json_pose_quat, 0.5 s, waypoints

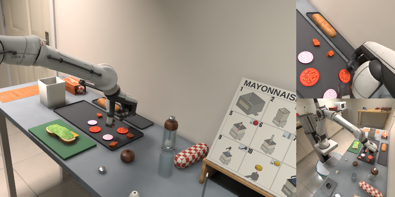R 721 176 50, 0 -1 -100, 89 45 -1, 32, tips 22 29 160, 22 104 161, 9 61 105, -14 57 94, -30 55 85. Base. Camera 176 -710 632, 57 72 -40, 80 -59 8
{"arm": {"position": [0.721, 0.176, 0.050], "rotation": [0.000, -0.525, -0.851, 0.003], "gripper": 0.032, "thumb": [0.022, 0.029, 0.160], "index": [0.022, 0.104, 0.161], "middle": [0.009, 0.061, 0.105], "ring": [-0.014, 0.057, 0.094], "little": [-0.030, 0.055, 0.085]}, "base": [0.000, 0.000, 0.000]}

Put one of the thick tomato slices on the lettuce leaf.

{"arm": {"position": [0.756, 0.161, 0.042], "rotation": [0.001, -0.360, -0.933, -0.002], "thumb": [0.021, 0.029, 0.160], "index": [0.022, 0.104, 0.162]}}
